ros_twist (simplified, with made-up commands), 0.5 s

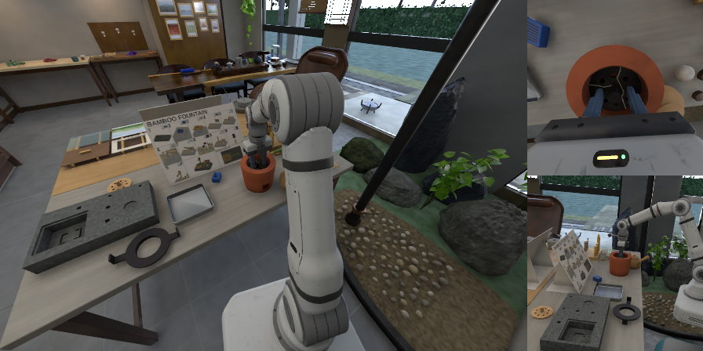R 587 -8 118, 0 0 -100, 23 -97 0, 43. Base. Camera 3 128 606, 71 -19 -68, -27 -96 0

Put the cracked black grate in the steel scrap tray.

twist: {linear: {x: 0.000, y: 0.000, z: -0.001}, angular: {x: 0.00, y: 0.00, z: 0.00}}
gripper: {position: 0.003}
cmd_vel: {linear: {x: 0.000, y: 0.000}, angular: {z: 0.000}}
